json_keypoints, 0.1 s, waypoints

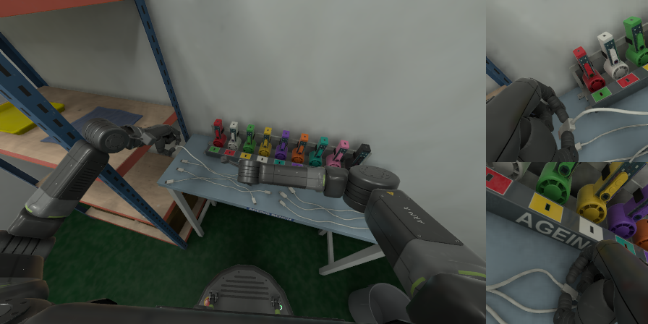R 494 -18 -5, 3 6 -100, 89 -45 0, 5, tips 17 32 106, 18 62 108, 6 43 74, -10 40 66, -22 39 59. L 507 275 159, 16 -23 -96, -95 22 -21, 4, tips 16 -33 107, 19 -59 108, 6 -45 62, -10 -43 55, -22 -42 50. Base. Camera 92 6 579, 65 4 -76, 5 -100 0
{"right": {"points": [490.8, -25.7, 115.2, 482.9, -12.3, -4.4, 505.3, -23.6, -4.6], "thumb": [17.3, 32.4, 106.1], "index": [18.3, 61.5, 107.5], "middle": [6.5, 43.4, 74.5], "ring": [-9.9, 40.0, 65.9], "little": [-21.7, 39.3, 59.2]}, "left": {"points": [488.1, 302.0, 274.2, 495.8, 277.1, 156.4, 518.5, 271.9, 161.4], "thumb": [15.7, -33.4, 106.7], "index": [18.6, -59.2, 108.4], "middle": [6.4, -45.1, 62.3], "ring": [-10.2, -43.3, 55.5], "little": [-21.9, -42.1, 50.2]}, "base": [0.0, 0.0, 0.000]}

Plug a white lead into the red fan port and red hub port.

{"right": {"points": [489.6, -25.2, 114.1, 481.8, -11.8, -5.6, 504.3, -23.0, -5.7], "thumb": [17.1, 32.2, 106.2], "index": [17.7, 61.3, 107.3], "middle": [6.4, 43.5, 74.6], "ring": [-10.0, 40.2, 65.7], "little": [-21.5, 39.3, 59.3]}, "left": {"points": [488.0, 301.9, 273.5, 497.1, 276.7, 156.0, 516.9, 272.2, 160.4], "thumb": [17.1, -43.1, 102.0], "index": [19.5, -50.3, 103.8], "middle": [6.5, -44.5, 62.5], "ring": [-10.4, -43.5, 55.3], "little": [-21.0, -40.3, 51.6]}, "base": [0.3, 0.0, 0.001]}
